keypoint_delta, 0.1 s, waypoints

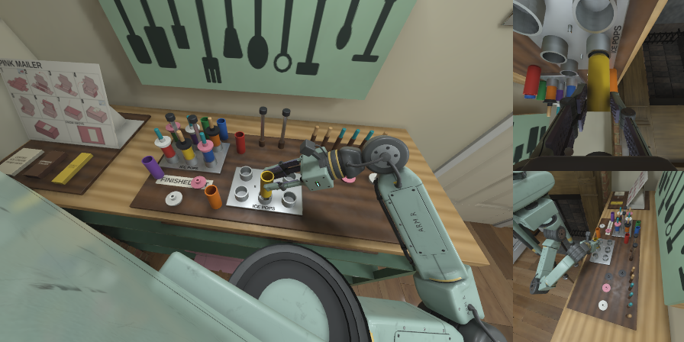R 43 377 265, -81 57 15, -19 -1 -98, 34. Base. Head 26 52. Camera 514, 0 79 62, 100 0 0

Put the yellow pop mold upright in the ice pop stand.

R498515500500502496502503506 E499500
